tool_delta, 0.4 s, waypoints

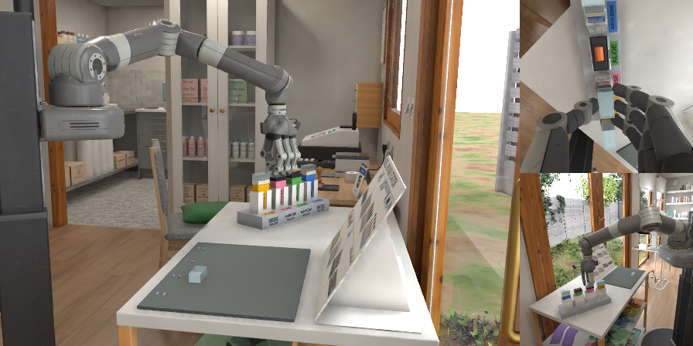R 61 270 1639, 3 100 -5, 63 -6 -78, 22, tips 0 -23 175, 30 18 178, 0 22 178, -30 21 177. Base. Camera 438, 0 17 99, 100 -1 0

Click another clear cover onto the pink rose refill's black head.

R500499507500500500485t500520492i500491497m500487495r500490496 B500500500
